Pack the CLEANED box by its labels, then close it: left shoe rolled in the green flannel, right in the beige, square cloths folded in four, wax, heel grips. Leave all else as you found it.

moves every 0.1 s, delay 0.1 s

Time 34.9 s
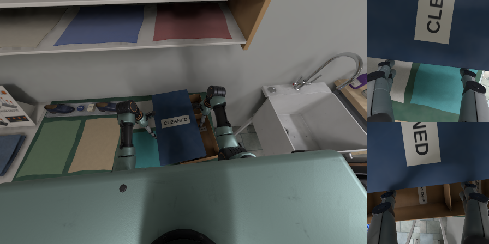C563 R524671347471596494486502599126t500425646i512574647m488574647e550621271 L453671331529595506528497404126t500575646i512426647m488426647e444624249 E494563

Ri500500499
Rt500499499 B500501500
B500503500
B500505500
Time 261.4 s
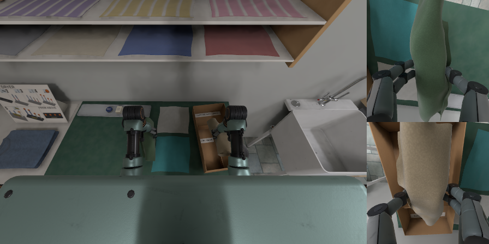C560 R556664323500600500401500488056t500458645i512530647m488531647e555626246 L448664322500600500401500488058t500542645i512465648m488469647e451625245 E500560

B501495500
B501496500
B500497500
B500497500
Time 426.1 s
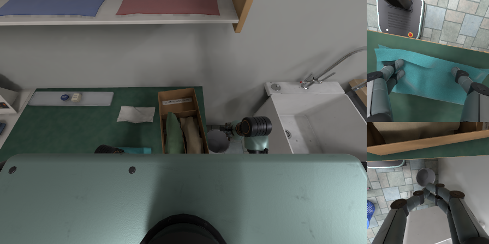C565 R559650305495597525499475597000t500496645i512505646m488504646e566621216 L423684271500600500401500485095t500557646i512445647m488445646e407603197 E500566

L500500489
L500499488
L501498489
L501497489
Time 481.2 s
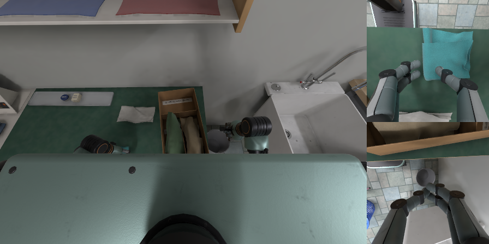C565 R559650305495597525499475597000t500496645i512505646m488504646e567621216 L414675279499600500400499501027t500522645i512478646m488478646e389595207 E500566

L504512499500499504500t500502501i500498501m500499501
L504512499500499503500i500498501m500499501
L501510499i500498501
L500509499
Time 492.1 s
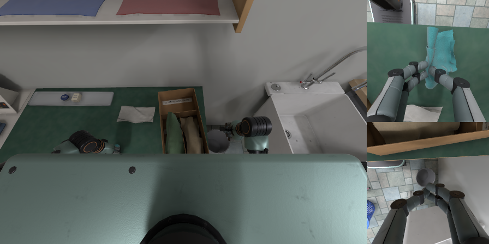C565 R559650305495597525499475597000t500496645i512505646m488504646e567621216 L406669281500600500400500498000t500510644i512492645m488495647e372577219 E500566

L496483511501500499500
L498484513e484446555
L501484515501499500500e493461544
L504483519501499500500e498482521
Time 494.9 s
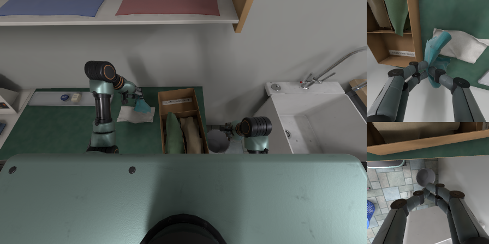C566 R559651304495597525499475597000t500496645i512505646m488504646e566621215 L441632349520595524403522492000t500509644i512492645m488495647e424618267 E500566

L507497507501500498500
hold
hold
hold
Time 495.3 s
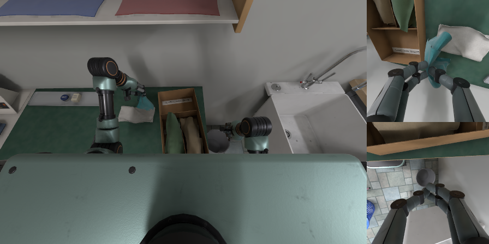C566 R559651304495597525499475597000t500496645i512505646m488504646e566621215 L444631352522594525403524492000t500509644i512492645m488495647e427618270 E500566

hold
hold
L499499498
hold
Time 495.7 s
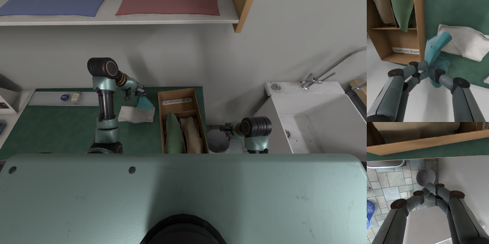C566 R559651304495597525499475597000t500496645i512505646m488504646e566621215 L443631352522594525403524492000t500509644i512492645m488495647e427618270 E500566

hold
hold
hold
hold
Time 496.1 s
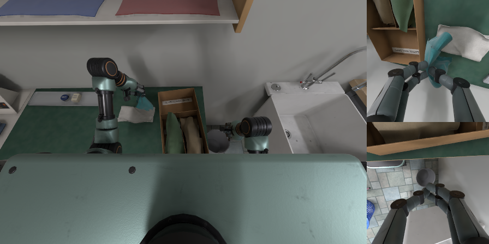C566 R559651304495597525499475597000t500496645i512505646m488504646e566621215 L443631352522594525403524492000t500509644i512492645m488495647e427618270 E500566

hold
hold
hold
hold
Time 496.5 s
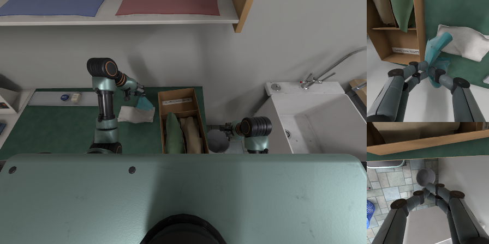C566 R559651304495597525499475597000t500496645i512505646m488504646e566621215 L443631352522594525403524492000t500509644i512492645m488495647e427618270 E500566

hold
hold
hold
hold
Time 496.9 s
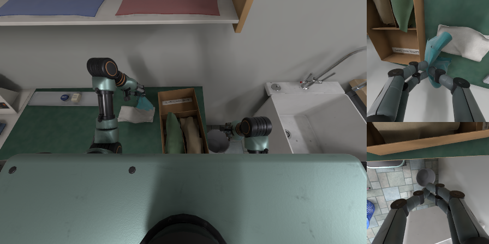C566 R559651304495597525499475597000t500496645i512505646m488504646e566621215 L443631352522594525403524492000t500509644i512492645m488495647e427618270 E500566

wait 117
L501499499499498499500
L502499500498495498500
L503499500497491497500
L504499500496489497500
L504498501496486496500
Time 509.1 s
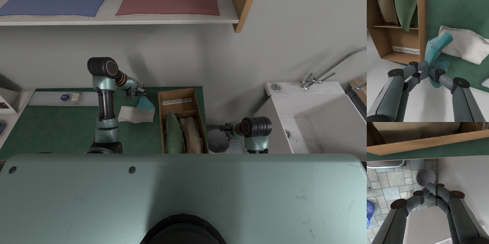C566 R559651304495597525499475597000t500496645i512505646m488504646e566621215 L444632352523595524405526485000t500509644i512492645m488495647e427618271 E500566

L505498501495484495500
L505499501495483494500
L506499501495483494500
L505499501494483495500
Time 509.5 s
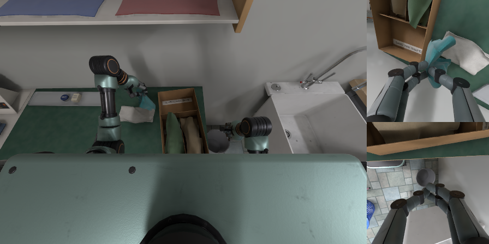C566 R559651304495597525499475597000t500496645i512505646m488504646e566621215 L446631353524595522412531464000t500509644i512493645m488495647e429617272 E500566

L505498500494483495500
L505499500494482494500
L506499501495482494500
L506499501495483494500
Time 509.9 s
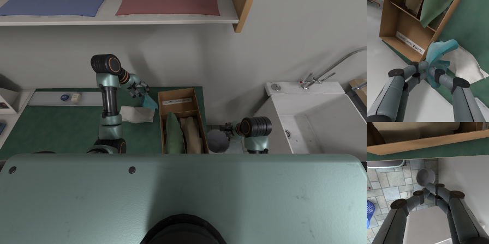C566 R559651304495597525499475597000t500496645i512505646m488504646e566621215 L448631353526594520427533441000t500509643i512493645m488495647e430617273 E500566

L506498501495483494500
L505498501494483494500
L505498501494483494500
L506499501494483495500
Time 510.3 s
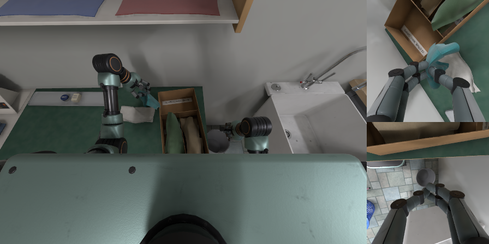C566 R559651304495597525499475597000t500496645i512505646m488504646e566621215 L450631354529594520446533422000t500509643i512493645m488495647e432617274 E500566

L506499501494483495500
L507499501494483494500
L507499501494483494500
L507499502493483494500
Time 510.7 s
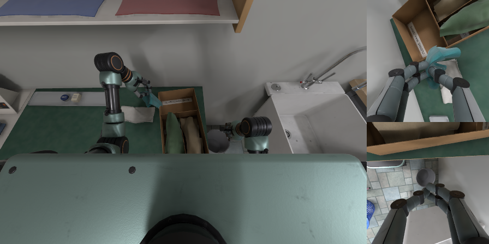C566 R559651304495597525499475597000t500496645i512505646m488504646e566621215 L453631355532593519469529409000t500509643i512493645m488495647e433616275 E500566

L507499503493483494500
L508499503493484494500
L509499502492484494500
L509499502492484494500
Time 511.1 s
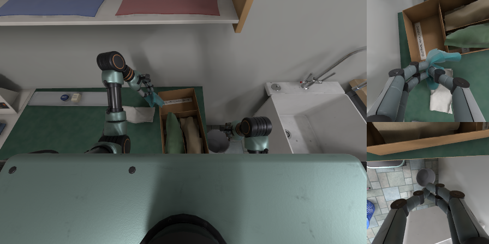C566 R559651304495597525499475597000t500496645i512505646m488504646e566621215 L456631357535592518494521402000t500508643i512494645m488495647e435616277 E500566

L508500502492483494500
L508500503493483495500
L508499503493483495500
L508499503493484494500
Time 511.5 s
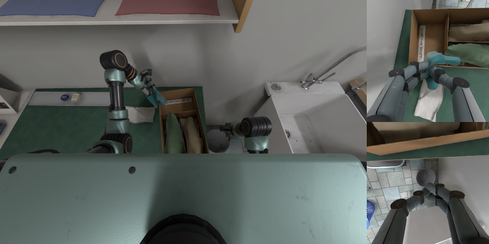C566 R559651304495597525499475597000t500496645i512505646m488504646e566621215 L459631358539591516519509402000t500508643i512494645m488495647e437615278 E500566

L508499502493484494500
L508499502493483494500
L508499502493484494500
L505499501495490496500
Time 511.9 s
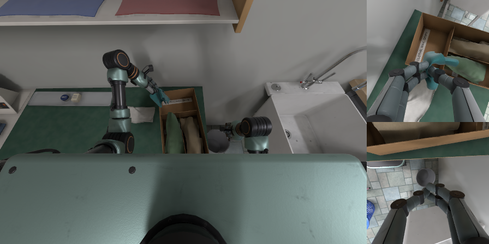C566 R559651304495597525499475597000t500496645i512505646m488504646e566621215 L463631359542589516541497409000t500508643i512494645m488495647e438615279 E500566

hold
hold
hold
hold
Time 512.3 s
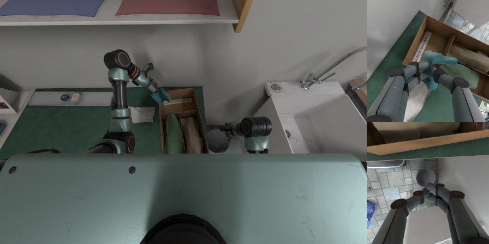C566 R559651304495597525499475597000t500496645i512505646m488504646e566621215 L464631360544588516549491413000t500508643i512494645m488495647e439615279 E500566

hold
hold
L503499500497493498500
L507500501494487495500
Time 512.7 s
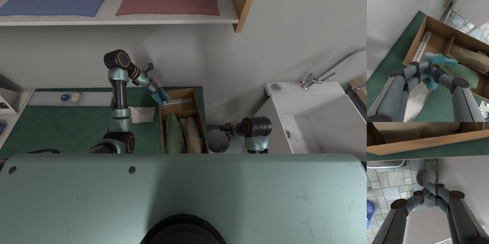C566 R559651304495597525499475597000t500496645i512505646m488504646e566621215 L464631360544588516549491413000t500508643i512494645m488495647e439615279 E500566

L509500502491484494500
L510500502491484494500
L510499502491485494500
L510500501490485494500
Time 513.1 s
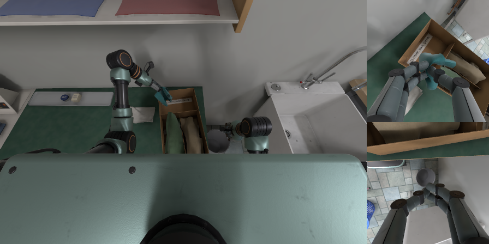C566 R559651304495597525499475597000t500496645i512505646m488504646e566621215 L468631361547587516564479426000t500508643i512494645m488495647e440614280 E500566

L510499501490485494500
L510499501490485494500
L510500501490485494500
L510500501490485494500
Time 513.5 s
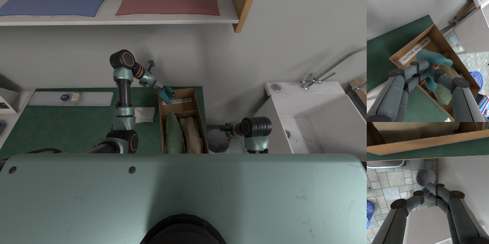C566 R559651304495597525499475597000t500496645i512505646m488504646e566621215 L472632362551585514575464445000t500508643i512494644m488495647e442614281 E500566

L510500501490485494500
L509500501490485494500
L510500500490485494500
L510500500490485495500
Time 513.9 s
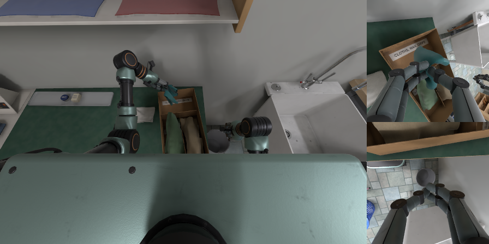C566 R559651304495597525499475597000t500496645i512505646m488504646e566621215 L476632363555582513581450469000t500508643i512494644m488495647e444614281 E500566

L510501500490485494500
L510501501491486494500
L512503501491487494500
L514504502493489494500
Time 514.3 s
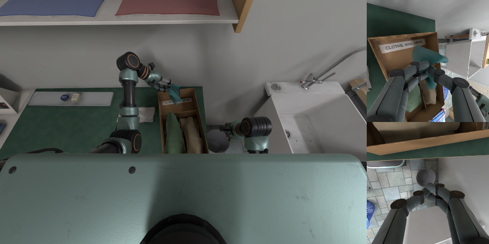C566 R559651304495597525499475597000t500496645i512505646m488504646e566621215 L480633363559579514581441494000t500508643i512494644m488495647e445614281 E500566

L516506502495492493500
L519509502496495493500
L521512502498497493500
L522514503500499492500
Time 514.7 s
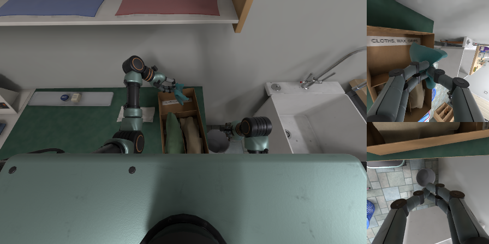C566 R559651304495597525499475597000t500496645i512505646m488504646e566621215 L487636365565575514575434509000t500507643i512494644m488495647e448614280 E500566

L521517503501500493500
L518519502501500494500
L515521501501500496500
L513524501502500497500
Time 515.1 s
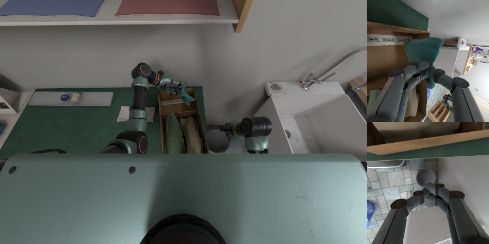C566 R559651304495597525499475597000t500496645i512505646m488504646e566621215 L496642366571568515568427509000t500507643i512494644m488495647e452614279 E500566

L509525501
L507525500502499500500
L505523499
L503521499502500501500
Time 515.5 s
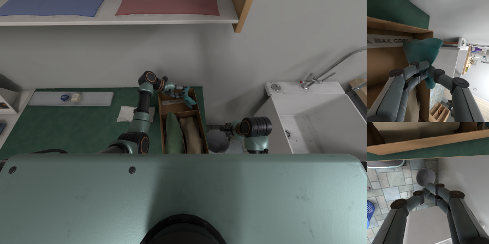C566 R559651304495597525499475597000t500496645i512505646m488504646e566621215 L500653367573566516566425508000t500507643i512494644m488495647e453614278 E500566

L502516499502500501500
L501510499502500500500
L500505499
hold
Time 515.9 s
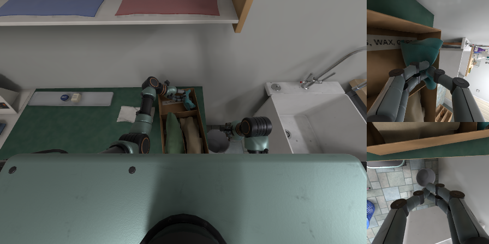C566 R559651304495597525499475597000t500496645i512505646m488504646e566621215 L501660367573566518567426506000t500507643i512494644m488495647e454615277 E500566

hold
hold
hold
hold
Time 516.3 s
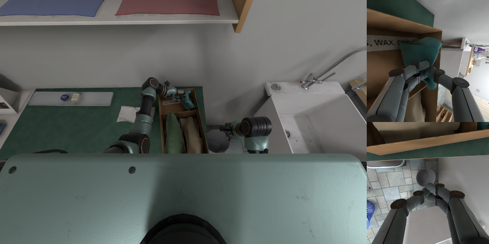C566 R559651304495597525499475597000t500496645i512505646m488504646e566621215 L501661367573566518566426506000t500507643i512494644m488495647e453615277 E500566

hold
hold
hold
hold
hold
hold
hold
L500499499
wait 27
L502499500499500499500
L506499500498500498500
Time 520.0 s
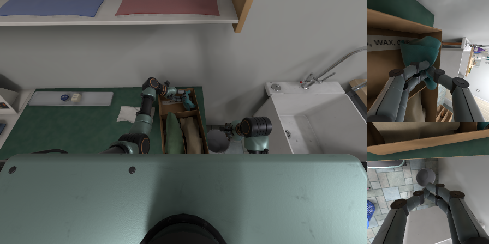C566 R559651304495597525499475597000t500496645i512505646m488504646e566621215 L501661367573566518567426506000t500508643i512494644m488495647e453615277 E500566

L510500501497500497500
L512501502496500496500
L512502502496500495500
L510503501496500496500
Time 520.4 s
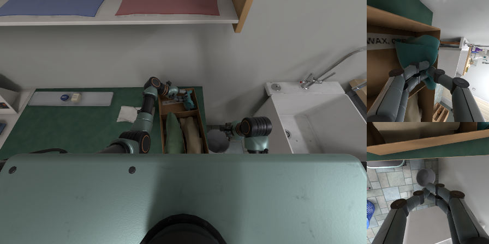C566 R559651304495597525499475597000t500496645i512505646m488504646e566621215 L505661368575564515564423509000t500508643i512494644m488495647e454613280 E500566

L506504500497500498500
L501505499498500500500
L497506498499500502500
L493507498500500504500
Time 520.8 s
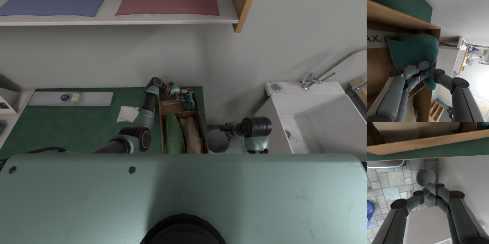C566 R559651304495597525499475597000t500496645i512505646m488504646e566621215 L508663368577562512561422512000t500507643i512495644m488495647e455611283 E500566

L492506498500500505500
L491506497500500506500
L491506497500500506500
L491506497501500506500
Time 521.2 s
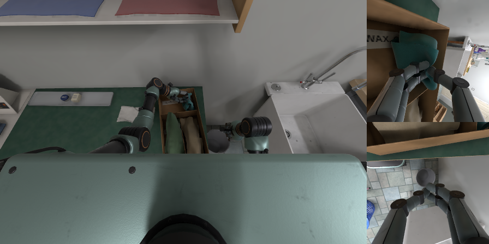C566 R559651304495597525499475597000t500496645i512505646m488504646e566621215 L505666368573567512566426512000t500507643i512495644m488495647e454611283 E500566

L491506498500500506500
L491507498500500506500
L491507498500500506500
L491507497500500505500
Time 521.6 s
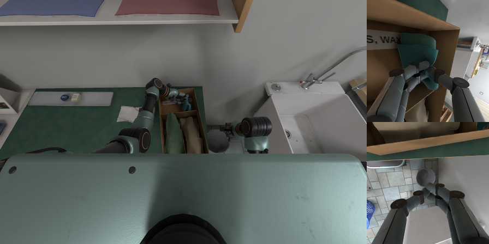C566 R559651304495597525499475597000t500496645i512505646m488504646e566621215 L501669367567573512572432512000t500507643i512495644m488495647e454612282 E500566

L491507497500499505500
L491507497500499506500
L491507497500500506500
L491507497501500506500
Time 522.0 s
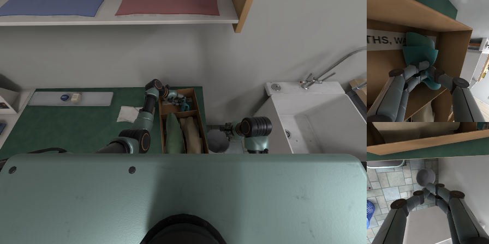C566 R559651304495597525499475597000t500496645i512505646m488504646e566620215 L497673366561578512577438513000t500507643i512494644m488495647e454612281 E500566

L491508497501500506500
L491508498500500506500
L491507498500500506500
L491507498501500506500
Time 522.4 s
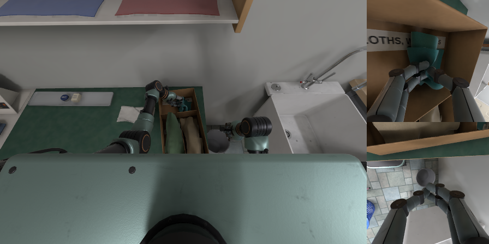C566 R559651304495597525499475597000t500496645i512505646m488504646e566621215 L494677366554583513582444512000t500507643i512494644m488495647e454613280 E500566

L492507497501500505500
L492506498501499505500
L492506497501499505500
L493506497501500505500
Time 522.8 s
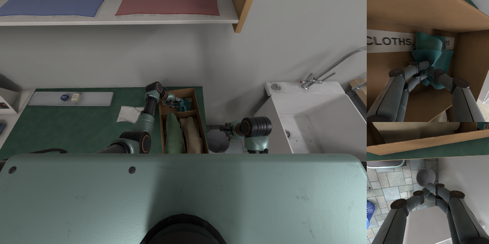C566 R559651304495597525499475597000t500496645i512505646m488504646e566621215 L490680365548587514586450512000t500507643i512494644m488495647e455613279 E500566

L494505498500500504500
L496503499500500503500
hold
hold
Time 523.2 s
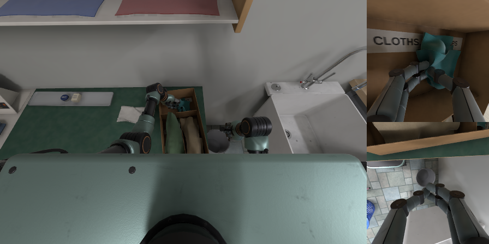C566 R559651304495597525499475597000t500496645i512505646m488504646e566621215 L488682365543589514589455512000t500507643i512494644m488495647e455614279 E500566

hold
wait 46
L498500498500499501500
L496500498500499502500
L495501498500500502500
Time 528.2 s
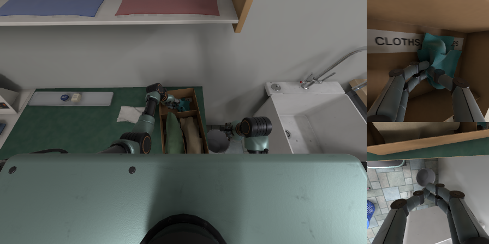C566 R559651304495597525499475597000t500496645i512505646m488504646e566621215 L487682365542590514589456512000t500507643i512494644m488495647e455614279 E500566

L494501499500500503500
L492502498499500504500
L493501498499500504500
L494501498499500503500
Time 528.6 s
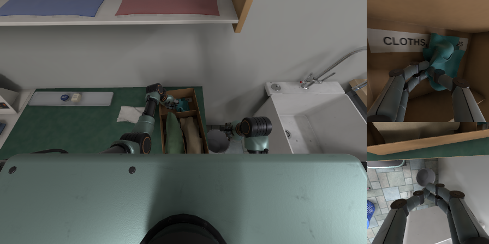C566 R559651304495597525499475597000t500496645i512505646m488504646e566621215 L485683364538591514591460513000t500507643i512494644m488495647e455614278 E500566

L496501499500500502500
hold
hold
hold
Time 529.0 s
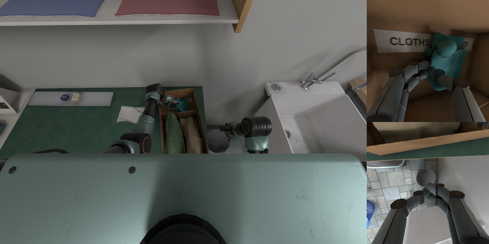C566 R559651304495597525499475597000t500496645i512505646m488504646e566621215 L483684364536592514592463513000t500507643i512494644m488495647e455614278 E500566

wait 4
L499499499t500482490i500513494
L499498499t500491495i500505497m500510494
L500497499t500506501i500492501m500493499
L500497499t500516502i500484502m500483499
L500497499t500518503i500483502m500482500
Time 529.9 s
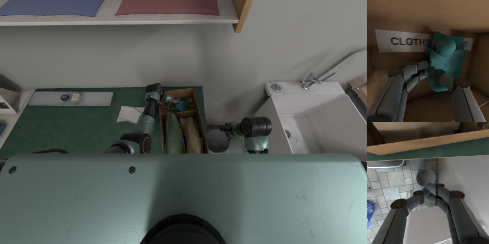C566 R559651304495597525499475597000t500496645i512505646m488504646e566621215 L483683364535593513592463513001t500510643i512491645m488492646e455614278 E500566

L500497499t500513502
Lt500505501i500495501m500494501
hold
Lt500499500m500498500
Lt500499500
Lm500497500
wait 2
Lm500498501
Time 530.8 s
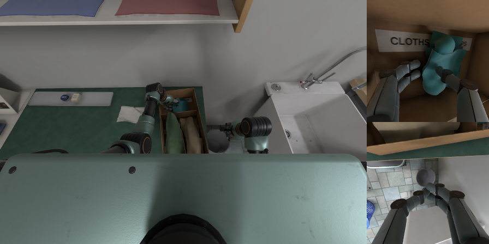C566 R559651304495597525499475597000t500496645i512505646m488504646e566621215 L483683364535593514592463513030t500524645i512477647m488477646e455614278 E500566

Lm500498501
hold
Lm500498501
hold
hold
hold
hold
hold
hold
hold
Lm500497501
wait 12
Lm500497502
hold
hold
hold
Lm500496501
hold
Lm500496500
hold
hold
hold
L499497499
L499494499
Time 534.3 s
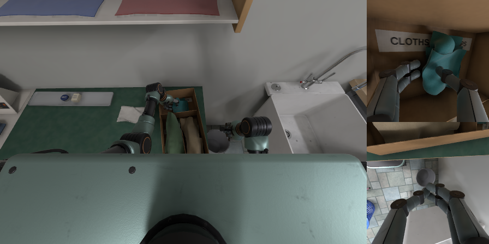C566 R559651304495597525499475597000t500496645i512505646m488504646e566621215 L483683364535593513592463513030t500524645i512477647m488477646e455614278 E500566

L499491499500500499500
L499488499m500502500
L499484499501500498500
L499482498
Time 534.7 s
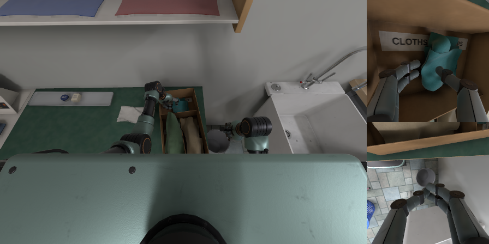C566 R559651304495597525499475597000t500496645i512505646m488504646e566621215 L483679364536592514592462513031t500524645i512477647m488475647e455615277 E500566

L497481498500500498500
L497479499
L496476499500500499500
L495474499
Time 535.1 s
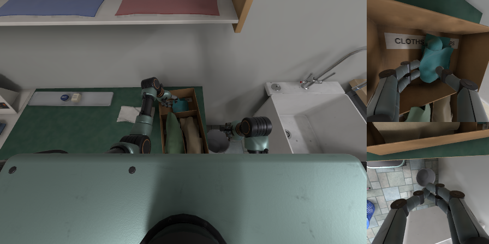C566 R559651304495597525499475597000t500496645i512505646m488504646e566621215 L482671364538591514591460513030t500524645i512477647m488476647e455615276 E500566

L494473498
L493473498
L494475498
L495478498
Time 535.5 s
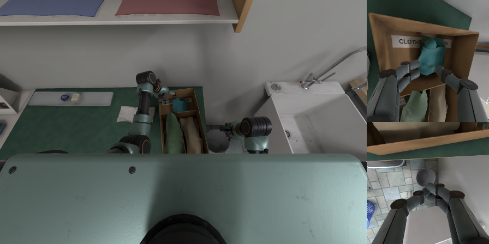C566 R559651304495597525499475597000t500496645i512505646m488504646e566621215 L479660363539591514591460513030t500524645i512477647m488476647e454616276 E500566

L496482499
L497488499
L499494499
hold
